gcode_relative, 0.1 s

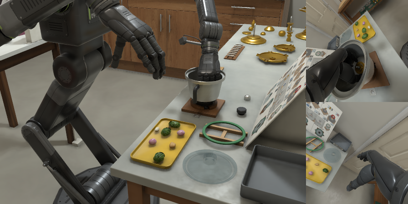R 425 -380 320, 0 0 -100, 100 0 0, 96, tips 15 -12 123, 21 106 124, 4 106 125, -13 107 122, -28 104 102. L 449 71 65, 7 1 -100, -21 98 0, 30, tips 15 -16 124, 15 -78 125, 6 -44 74, -10 -40 65, -21 -39 59. Base. Camera 766 -984 584, -40 80 -46, 90 44 -3

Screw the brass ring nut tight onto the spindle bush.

T2 G91 G1 X-0.8 Y-0.4 Z-0.6 A0.1 B-0.1 C4.6 S30.1
